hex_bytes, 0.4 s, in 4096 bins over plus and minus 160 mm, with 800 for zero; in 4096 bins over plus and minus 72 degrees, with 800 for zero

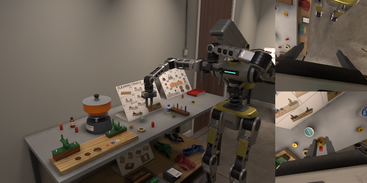R 72 644 1601, 0 100 0, 91 0 41, 27. L 451 380 1333, 0 100 0, 66 0 -75, 110. Base. Camera 773, -1 31 95, 100 3 0

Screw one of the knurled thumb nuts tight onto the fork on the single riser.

800800800800800800D7E800800800800800800000D83801806
